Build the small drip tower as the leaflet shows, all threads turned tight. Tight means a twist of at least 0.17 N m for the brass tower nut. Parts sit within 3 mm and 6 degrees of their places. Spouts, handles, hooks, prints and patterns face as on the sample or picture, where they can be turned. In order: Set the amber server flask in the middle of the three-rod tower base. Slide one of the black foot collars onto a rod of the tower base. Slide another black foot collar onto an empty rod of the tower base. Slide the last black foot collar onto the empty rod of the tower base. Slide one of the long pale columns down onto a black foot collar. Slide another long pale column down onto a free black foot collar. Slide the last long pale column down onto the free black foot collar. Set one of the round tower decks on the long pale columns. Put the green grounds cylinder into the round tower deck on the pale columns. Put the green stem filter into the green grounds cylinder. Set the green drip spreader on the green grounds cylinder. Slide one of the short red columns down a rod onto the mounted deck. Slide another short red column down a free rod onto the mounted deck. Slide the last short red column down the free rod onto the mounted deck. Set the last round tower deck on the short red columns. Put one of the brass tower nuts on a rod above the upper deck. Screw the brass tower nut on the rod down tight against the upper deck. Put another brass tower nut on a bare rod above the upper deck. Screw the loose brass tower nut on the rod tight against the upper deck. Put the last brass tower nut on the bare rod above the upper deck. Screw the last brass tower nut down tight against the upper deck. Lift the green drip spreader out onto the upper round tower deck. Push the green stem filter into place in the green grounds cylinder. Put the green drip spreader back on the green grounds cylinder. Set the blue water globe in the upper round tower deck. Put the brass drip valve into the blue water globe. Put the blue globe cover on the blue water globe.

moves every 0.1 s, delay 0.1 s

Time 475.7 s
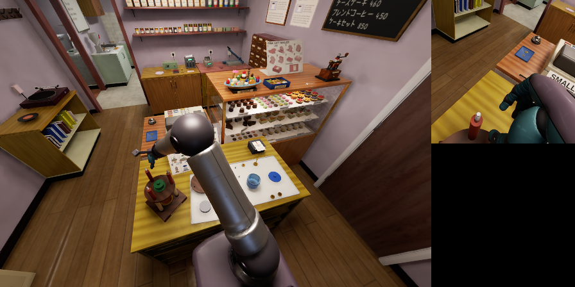C545 R413662373470594483450500587020t515522624i515572626m506543575r490540566l479539560e490556311

Rt500474501i503524501m498527543
Rt500470498i507527498m498551545
Rt500478497i506518498m499557529
Rt500488497i506511497m502536508
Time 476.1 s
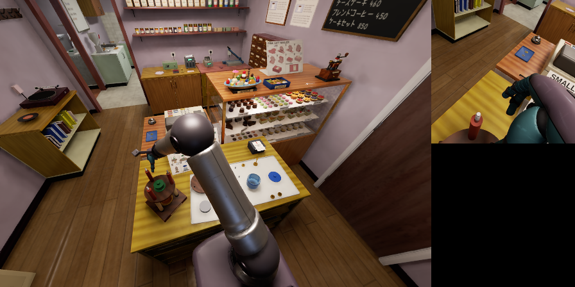C545 R413662373470594483450500587078t515495625i520599626m504577622r490540566l479539560e490556311

Rm502519500
hold
hold
hold
